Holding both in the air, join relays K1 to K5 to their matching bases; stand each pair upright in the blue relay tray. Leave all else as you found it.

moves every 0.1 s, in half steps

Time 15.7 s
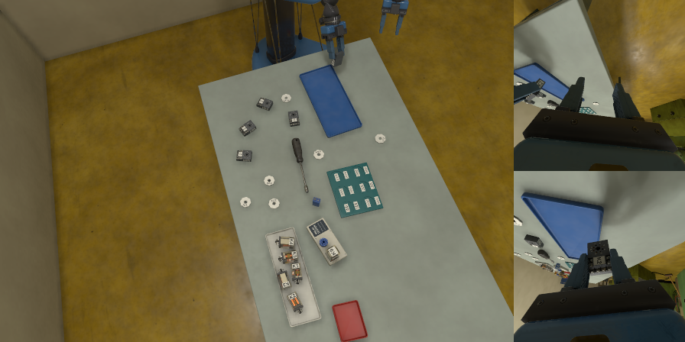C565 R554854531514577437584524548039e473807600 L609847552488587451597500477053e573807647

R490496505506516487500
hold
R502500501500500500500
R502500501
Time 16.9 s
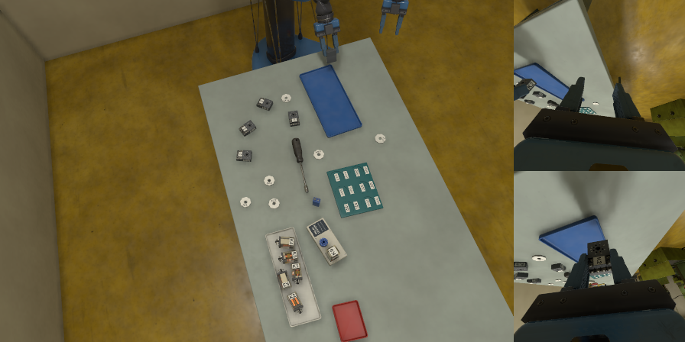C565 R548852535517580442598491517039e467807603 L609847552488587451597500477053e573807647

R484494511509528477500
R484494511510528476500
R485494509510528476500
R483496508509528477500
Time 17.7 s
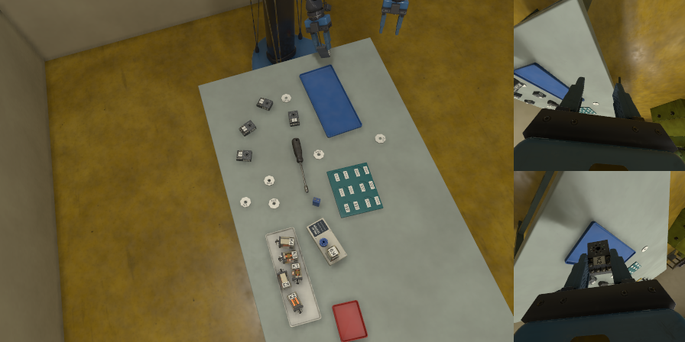C565 R541850539522582448587459471039e459805608 L609847552488587451597500477053e573807647

R485494509512528477500
R484494511511528479500
R482494510511528479500
R485494509512528477500
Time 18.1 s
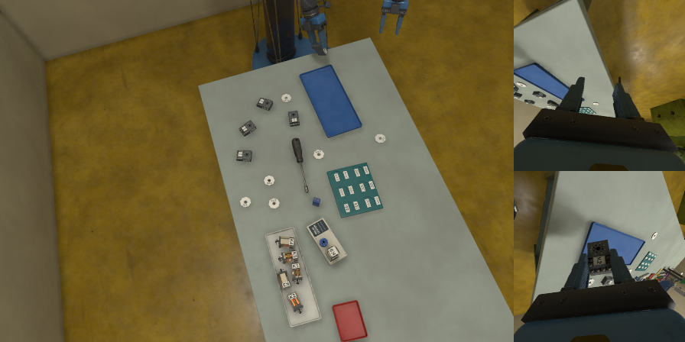C565 R538849541525583450572450452039e455804611 L609847552488587451597500477053e573807647

R485494509511528479500
R485494509511526479500
R483494508512526477500
R483496508512528477500
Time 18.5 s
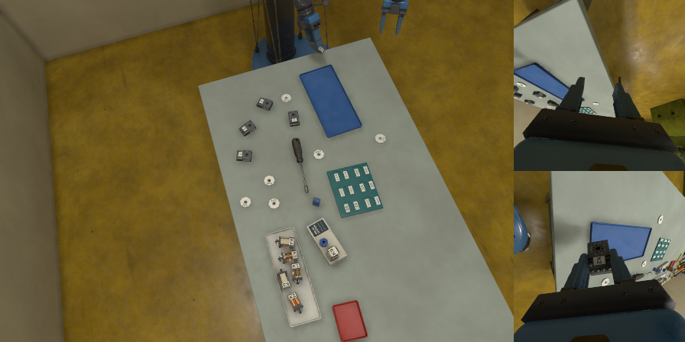C565 R534848543529583452548444432039e451802615 L609847552488587451597500477053e573807647

R484494511511528479500
R484494511511528479500
R485494509514526478500
R485494509514526478500
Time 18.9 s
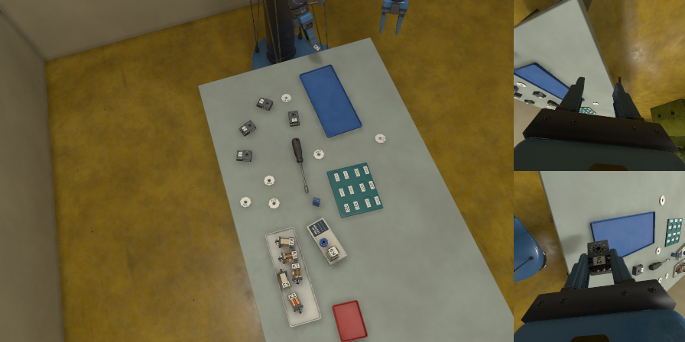C565 R530846545533582454522446419039e447800620 L609847552488587451597500477053e573807647

R483494508514528478500
R483494508514528478500
R484494511514526478500
R484494511514526478500
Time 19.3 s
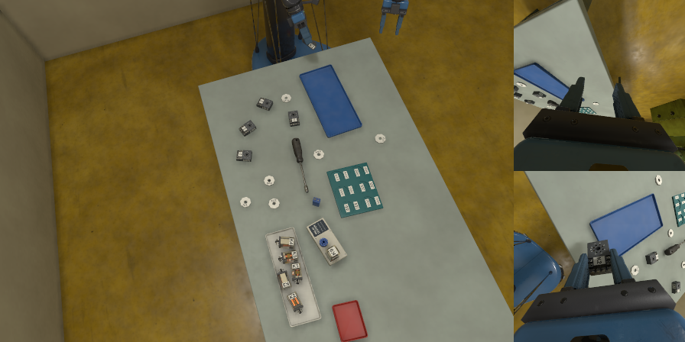C565 R526845547538581456495454411039e445797626 L609847552488587451597500477053e573807647

R485494509514526478500
R485494509514526478500
R483494508514526478500
R482494510514526478500
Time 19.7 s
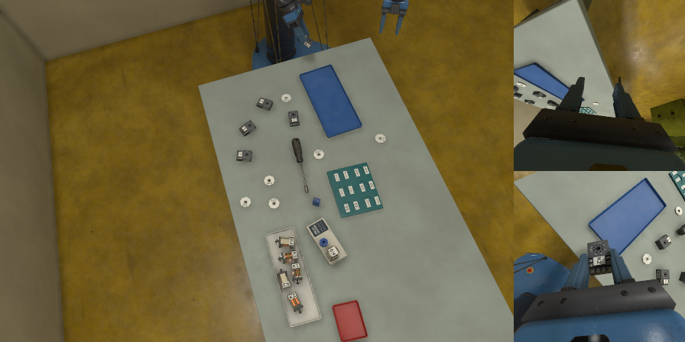C565 R523844549543579457470467410039e444794633 L609847552488587451597500477053e573807647

R485492509514526478500
R485492509515526479500
R484494511516526477500
R485494509515524476500
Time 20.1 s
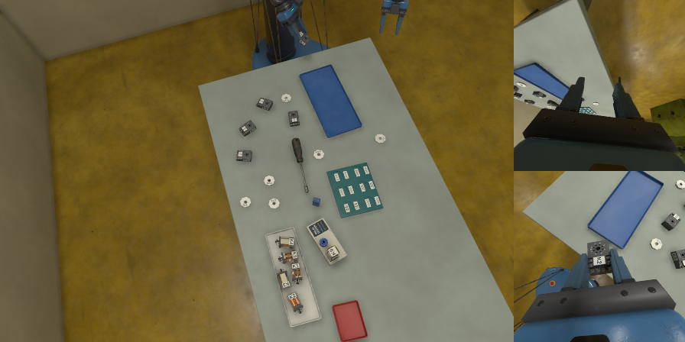C565 R519843551547577457448485416039e445790641 L608847552488587451597500477053e573807647

R486494508513522480500
R486494508513520482500
R489496507511516486500
R492496505507512488500
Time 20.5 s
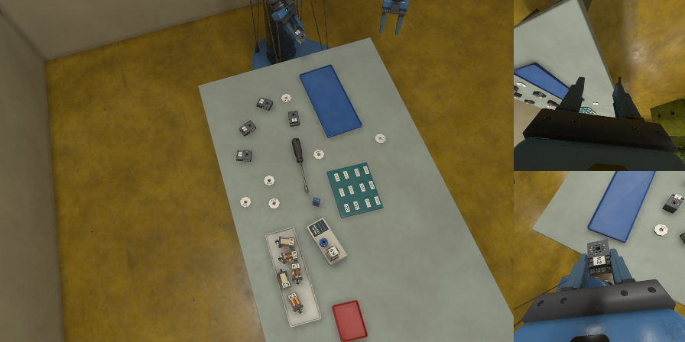C565 R517841553551574457436500423039e450788648 L609847552488587451597500477053e573807647

R496498502504506493500
hold
hold
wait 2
B499498500
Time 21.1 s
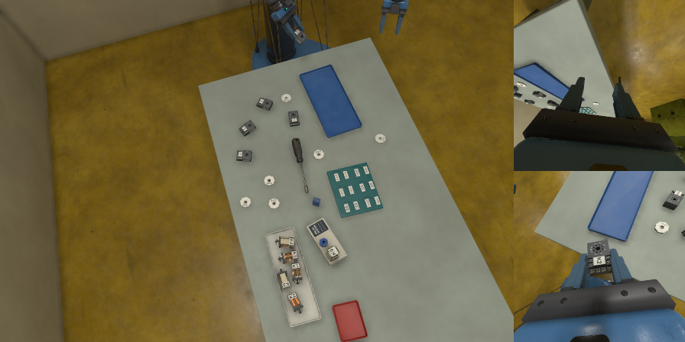C565 R516841553552574457435502424039e452787650 L608847552488587451597500477053e573807647

B498496501
B497494502
B497492502
B496490502
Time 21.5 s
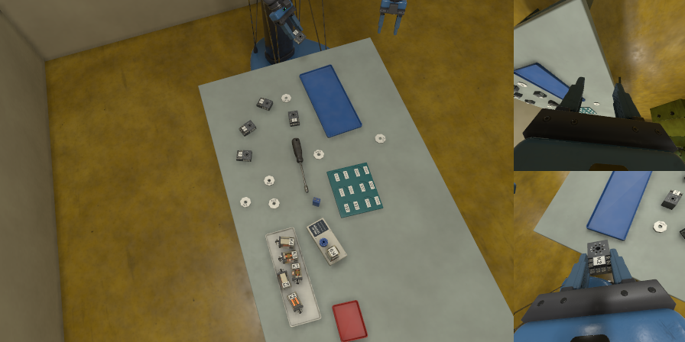C565 R514841553552574457435502424039e449787649 L606847552489587451598500478053e570807647

B495489502
B494487502
B493484503
B492482504
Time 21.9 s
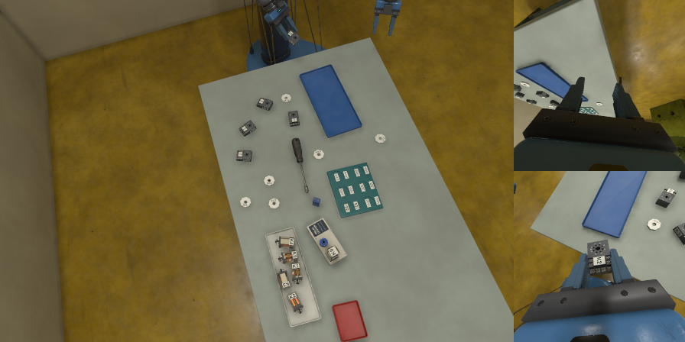C565 R508841552552574458436502424039e443787648 L601847552489587451598500479053e564807647

B492481504
B491479504
B490477505
B489476505
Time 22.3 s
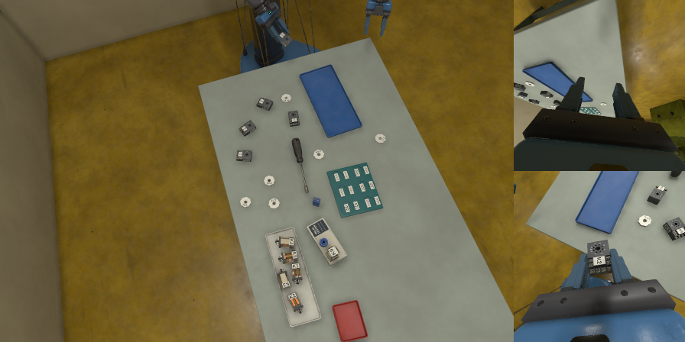C565 R500841550553574458437502423039e433787645 L592847551490587451598500480053e554807646

B488474505
B488472506
B487470506
B486469506
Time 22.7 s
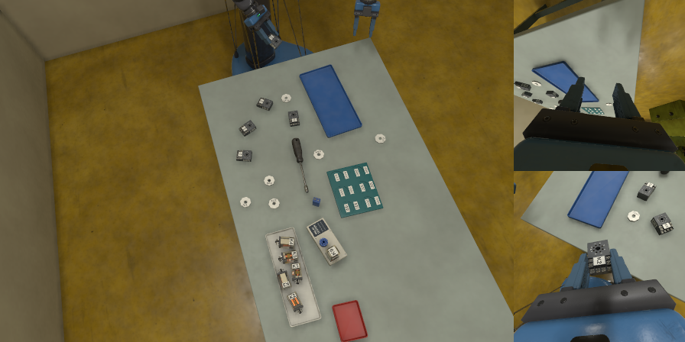C565 R488841548553574459438502422039e419787642 L580847551490587451598500482053e540807645

L498500499 B486467507
B486466507
B484465507
B483463508
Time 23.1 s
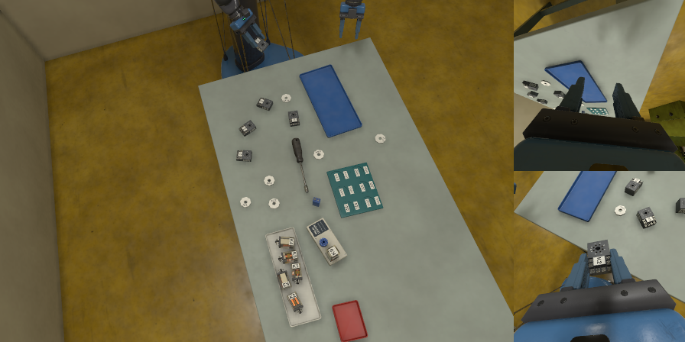C565 R474841545554574461440502420039e403787637 L566847550492587451599500484053e524807643

B484462508
B483461508
B482459508
B482458508
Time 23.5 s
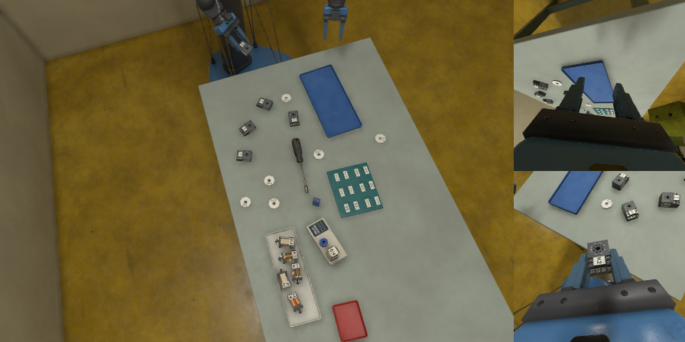C565 R457841541555574462442502419039e384787632 L549847548493587450599500486053e505807640

B482458509
B481457509
B480455509
B480454509
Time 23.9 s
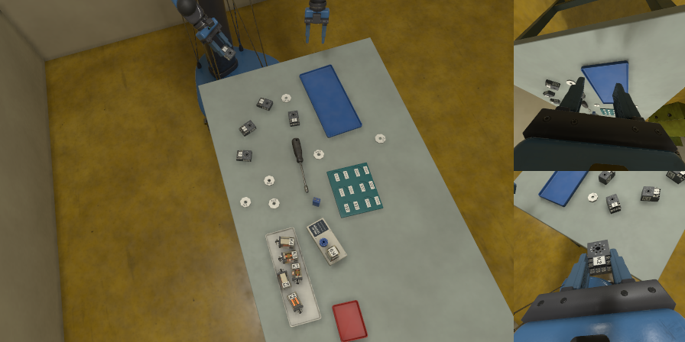C565 R441841537556574463444502417039e364787625 L533847546494587450599500489053e484807637

B480454509
B480453510
B480453510
B479452510
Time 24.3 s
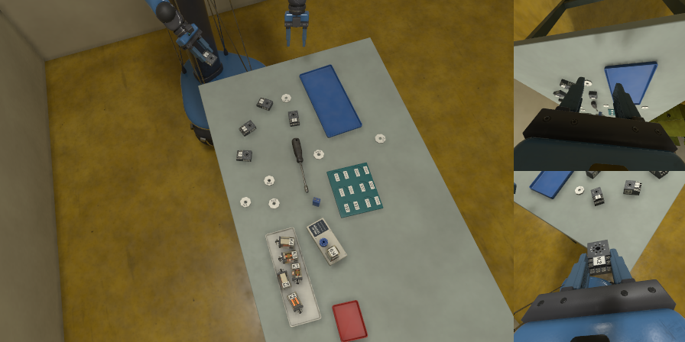C565 R420841530557574465446502416039e342787617 L511847543496587450600500492053e462807632

B479452510
B479451510
B479451510
B478450510
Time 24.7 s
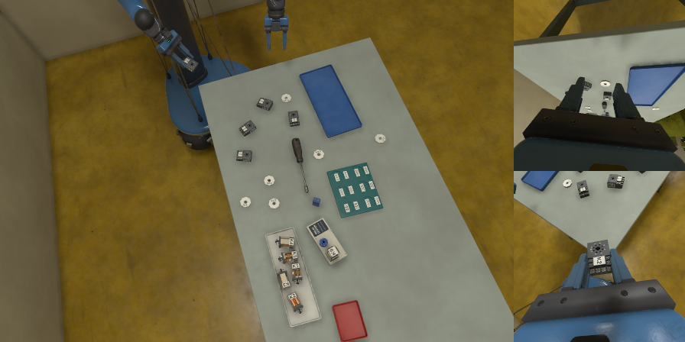C565 R400841524558574467449502414039e319787608 L491847539497587450600500495053e439807627

B479451510
B479451510
B479451510
B478450510
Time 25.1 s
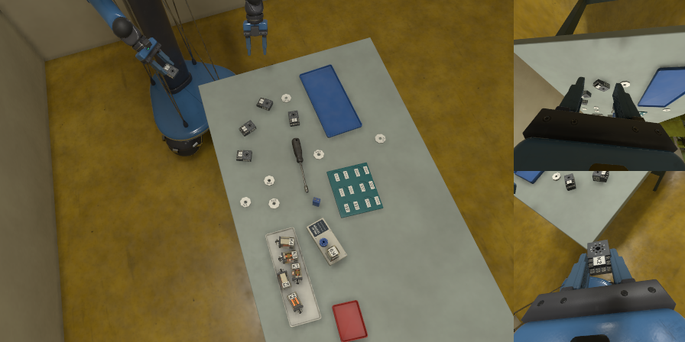C565 R382841518559574469451502413039e297787598 L473847535499587450600500498053e416807621

B478450510
B479451510
B479452510
B479452510
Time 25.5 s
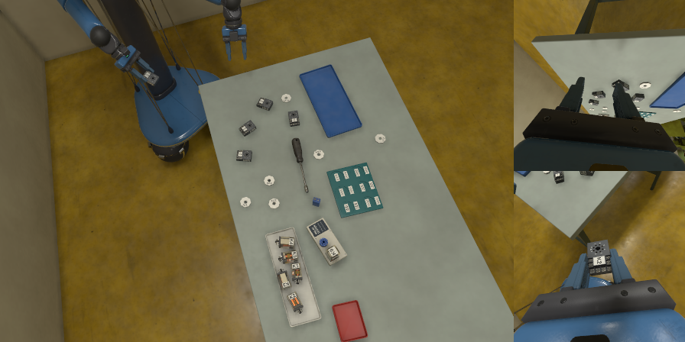C565 R360841509561574471455502411039e275787587 L450847530500587450600500501053e393807614

B479453509
B480453509
B480454510
B480454510
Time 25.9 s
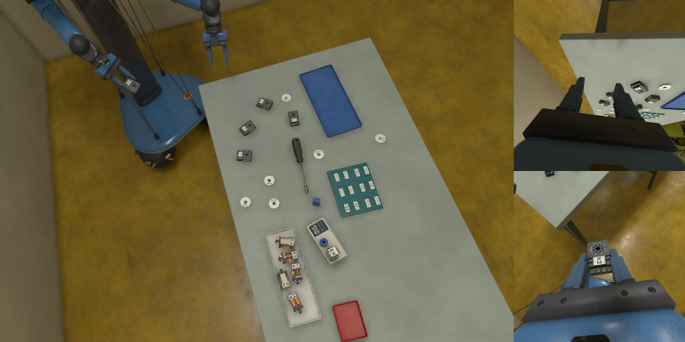C565 R342841501561574473457502410039e254787577 L431847524502587450600500504053e371807607

B481455509
B481456509
B481458509
B482459508
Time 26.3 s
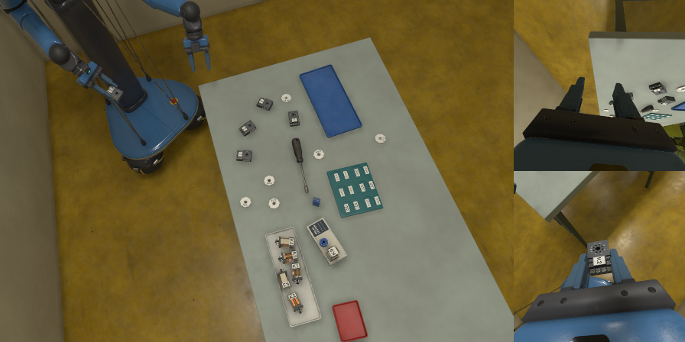C565 R324841492562574474460502408039e235787566 L413847519503587450600500507053e351807599

B483459508
B483460508
B483461508
B484463507
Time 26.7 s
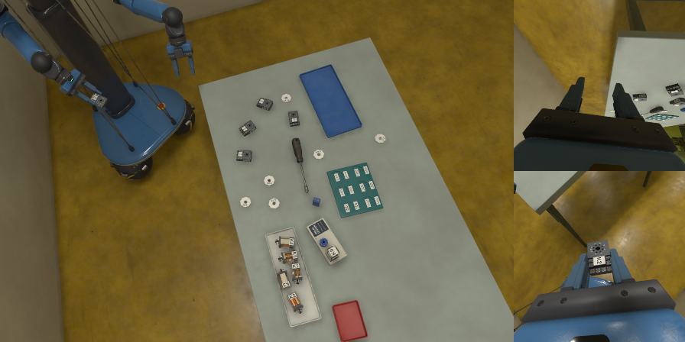C565 R309841485563574476462502407039e217787556 L397847513505587450600500510053e333807592

B484465507
B485466507
B486467507
B486468507
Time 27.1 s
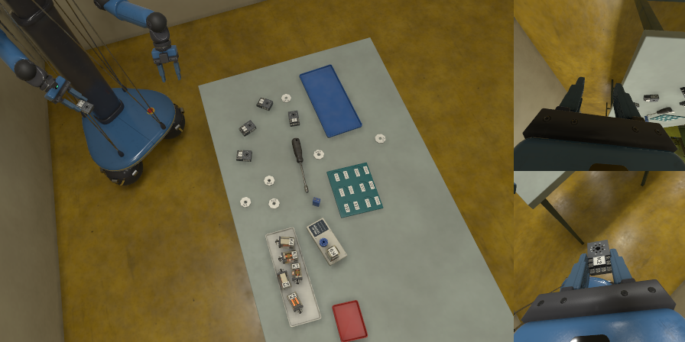C565 R296841478563574477464502407039e203787547 L383847508506587450599500512053e318807586

B486470506
B488472506
B489474505
B489475505
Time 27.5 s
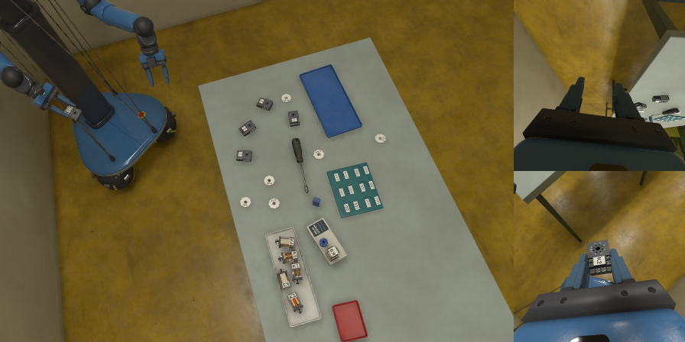C565 R285841472564574478466502406039e191787539 L372847503507587450599500514053e305807580

B490477505
B491479505
B491481504
B492482503
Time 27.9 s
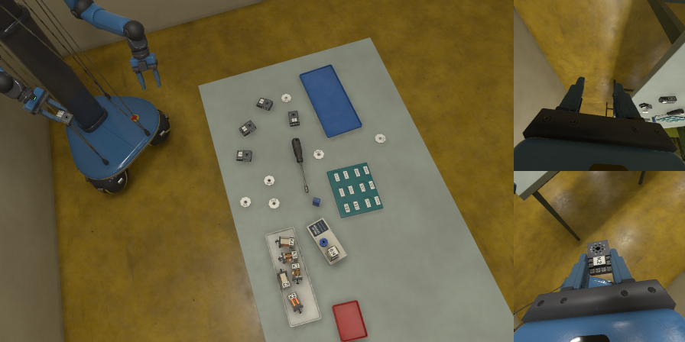C565 R277841467564574479467502406039e182787533 L364847500507587451599500515053e295807576

B493484503
B494486503
B495488502
B496490502
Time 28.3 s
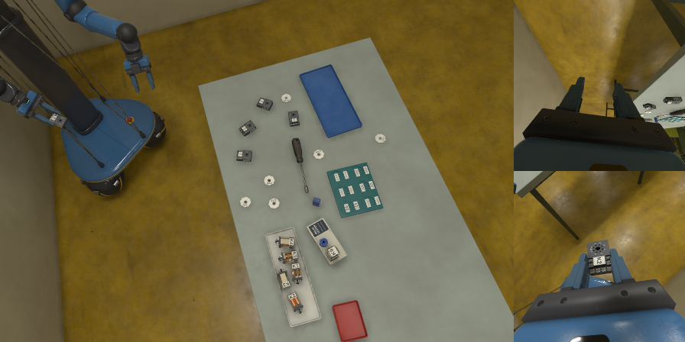C565 R272841464564574480468502405039e176787529 L358847498508587451599500516053e289807573

B496492502
B497494501
B498496501
hold
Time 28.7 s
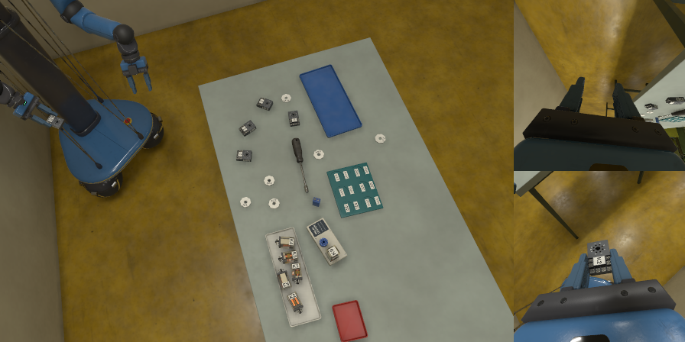C565 R270841462564574480468502405039e173787527 L355847497508587451599500516053e286807571

B500499500
B502499500
B504499501
B507498501
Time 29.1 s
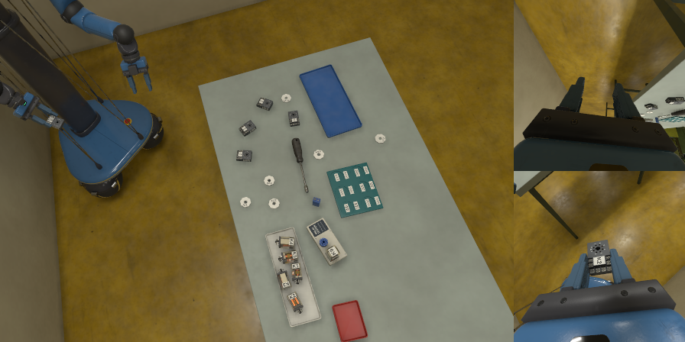C565 R270841462564574480469502405039e174787527 L356847496508587451599500516053e287807571

B509497502
B511496502
B512495502
B514494503
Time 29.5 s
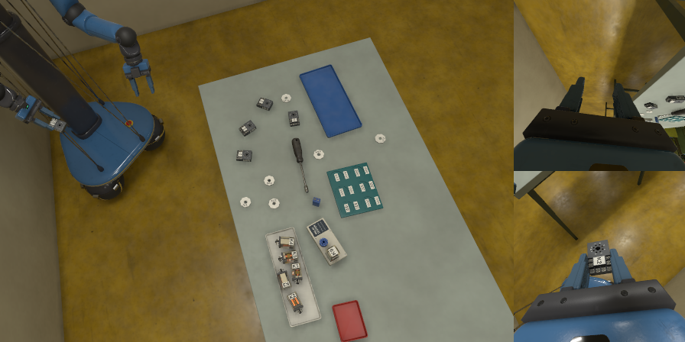C565 R273841459564574480469502405039e177787522 L359847493508587451599500517053e289807567

B517494504
B519493504
B520493504
B522492504
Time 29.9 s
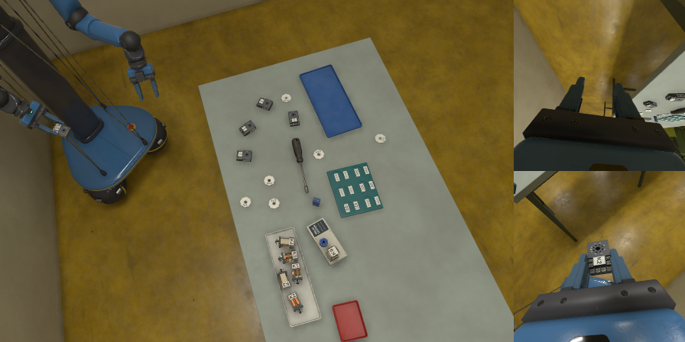C565 R279841451565574481470502405039e182787514 L364847487509587451598500518053e294807560

B525491504
B526490505
B528490506
B530489506
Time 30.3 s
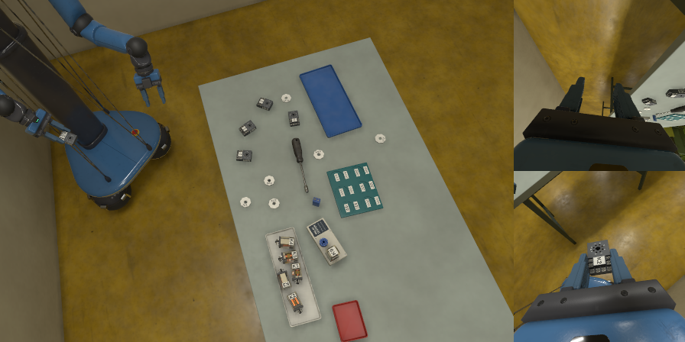C565 R288841442565574482472502404039e189787503 L372847479510587451598500520053e301807551

B531489506
B532488506
B534488507
B536487507
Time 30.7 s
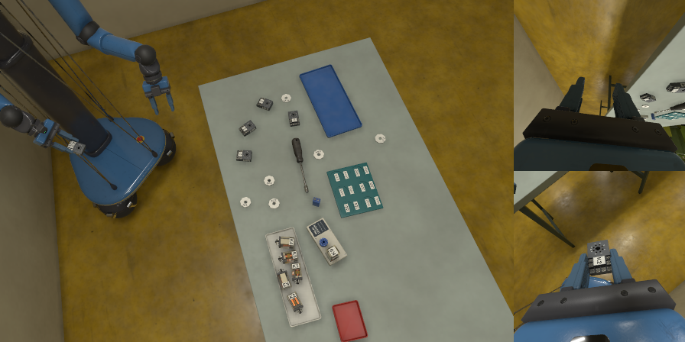C565 R299841431565574484474502404039e199787490 L383847469511587451598500522053e309807540

B537487507
B538486508
B539486508
B541485508
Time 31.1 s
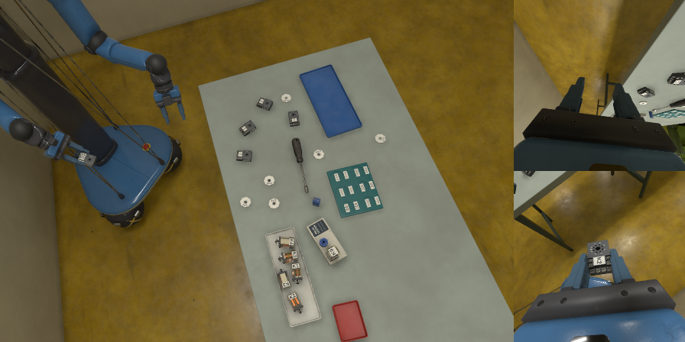C565 R312841417566574485476502403039e211787474 L395847458512587451597500524053e320807527

B541485508
B542484508
B543484508
B544484509
